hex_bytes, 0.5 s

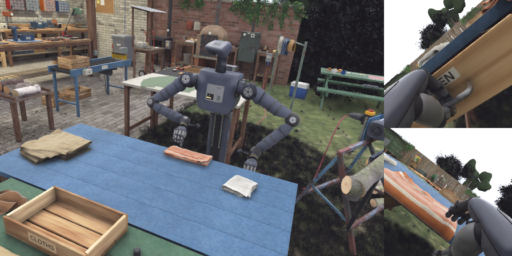R -8 801 1682, -11 75 -66, -12 -66 -74, 65, tips 15 7 125, 21 87 126, 4 87 125, -12 87 122, -27 87 110. L 404 914 1499, -23 81 -54, 32 59 74, 0, tips 15 -36 123, 19 -51 124, 5 -51 124, -13 -53 122, -28 -52 109. Base. Camera 1621, 3 38 93, 100 -9 0

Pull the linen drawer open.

8008008008008008005198008008008008008008008008008008008008008008008038D1769800800800FFF8008008007FB7F480D80080080080380C7FB800800800800800800
